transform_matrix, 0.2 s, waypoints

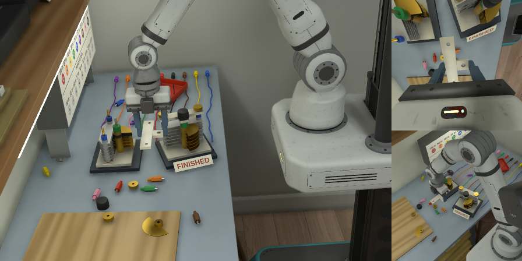R 503 45 162, 0 0 -100, -100 3 0, 57. Base. Camera 374 1312 924, 1 -85 -52, -100 3 -6
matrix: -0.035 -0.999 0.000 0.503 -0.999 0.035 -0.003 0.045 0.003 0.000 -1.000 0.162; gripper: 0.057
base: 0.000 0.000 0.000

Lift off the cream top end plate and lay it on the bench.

matrix: -0.034 -0.999 -0.003 0.478 -0.999 0.034 0.001 0.069 -0.001 0.004 -1.000 0.123; gripper: 0.051
